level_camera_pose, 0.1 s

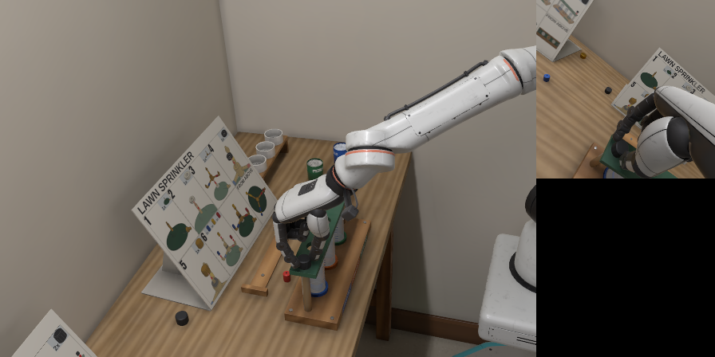R -9 864 957, 0 100 1, -95 0 30, 2, tips 7 49 177, 36 81 178, 10 63 99, -14 59 88, -31 57 79. Base. Camera 1046, -5 57 82, 100 9 0
R498716489500600501405500530002t500500500i500500500m500500500r500500500l500500500 B500500500

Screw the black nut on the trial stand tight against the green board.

R498716489500600501405500530000t513509497i493492496m500500499
